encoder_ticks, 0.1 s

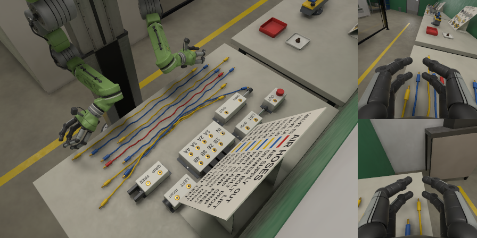R joints -3 -55 50 99 74 117 -37, 271 -417 114, -1 -92 -39, -100 4 -8, 20, tips 18 -18 147, 18 18 147, -18 17 147, -18 -17 147. L joints -27 -68 93 57 57 153 -33, 279 315 112, -6 92 -40, 98 13 15, 20, tips 18 18 146, 18 -18 147, -18 -18 147, -18 18 147. Torso joints 757. Base. Camera 903 -415 939, -41 38 -83, 69 72 -1
2010,1428,2616,3174,2885,3378,1627,20,18,-18,147,18,18,147,-18,17,147,-18,-17,147,1735,1272,3105,2693,2692,3785,1676,20,18,18,146,18,-18,147,-18,-18,147,-18,18,147,757,0,0,2048

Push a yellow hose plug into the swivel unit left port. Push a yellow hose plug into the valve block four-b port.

2013,1456,2555,3206,2863,3369,1587,19,18,-18,147,18,18,146,-18,18,147,-18,-18,147,1694,1284,3010,2794,2571,3881,1487,20,18,18,147,18,-18,147,-18,-18,147,-18,18,147,754,0,0,2048
